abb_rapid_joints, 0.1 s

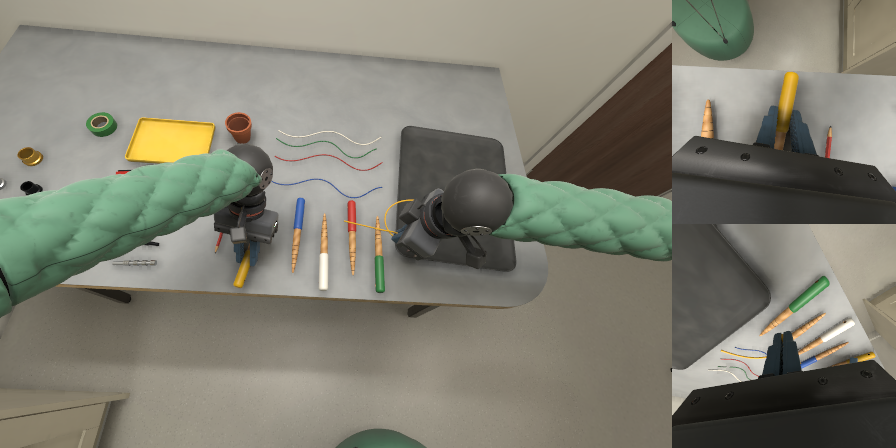R joints 93 28 -88 110 86 -78 26, 716 75 109, 15 23 -96, -83 56 0, 1. L joints -55 140 31 99 125 -82 18, 708 382 24, -46 12 -88, 27 96 0, 19. Torso joints 516. Camera 490 250 672, 41 -8 -91, -4 -100 7
T_ROB_R: MoveAbsJ [93.0,28.0,-87.9,109.6,86.1,-77.8,26.3], vmax, fine, tool0;
T_ROB_R: g_MoveTo 1.2;
T_ROB_L: MoveAbsJ [-54.7,139.6,31.3,99.0,125.3,-81.8,17.6], vmax, fine, tool0;
T_ROB_L: g_MoveTo 18.5;
Set_torso [516.2];

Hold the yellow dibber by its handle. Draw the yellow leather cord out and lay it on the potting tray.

T_ROB_R: MoveAbsJ [93.2,32.1,-88.0,108.8,87.4,-77.4,21.4], vmax, fine, tool0;
T_ROB_R: g_MoveTo 0.0;
T_ROB_L: MoveAbsJ [-54.7,139.7,31.4,99.1,125.2,-81.7,17.7], vmax, fine, tool0;
T_ROB_L: g_MoveTo 0.0;
Set_torso [513.6];
